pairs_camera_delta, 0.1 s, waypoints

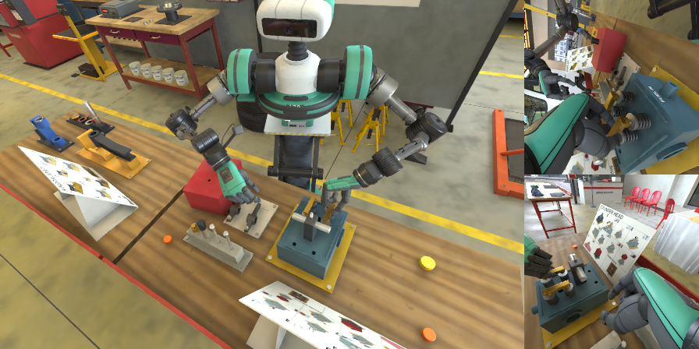R -17 62 777, 60 47 65, 17 71 -68, 11, tips 15 28 124, 15 66 126, 7 44 74, -10 40 66, -22 39 59. L 210 111 788, -21 93 31, 86 32 -39, 5, tips 15 -33 124, 16 -60 125, 7 -45 62, -10 -42 56, -22 -42 51. Base. Camera 1647, -10 -68 -73

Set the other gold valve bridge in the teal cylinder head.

R: position x=+0 y=-1 z=+0 grip=-1 thumb thumb_x=+0 thumb_y=+0 thumb_z=+0 index index_x=+1 index_y=-1 index_z=+0 middle middle_x=+0 middle_y=+0 middle_z=-1 ring ring_x=+0 ring_y=+0 ring_z=-1 little little_x=+0 little_y=+0 little_z=-1 | L: position x=+0 y=+2 z=+2 grip=-5 thumb thumb_x=+1 thumb_y=-13 thumb_z=-4 index index_x=+2 index_y=+12 index_z=-5 middle middle_x=+0 middle_y=+0 middle_z=+0 ring ring_x=+0 ring_y=+0 ring_z=+0 little little_x=+1 little_y=+1 little_z=+0 | base forward=+0 left=+0 turn_left=+0.0
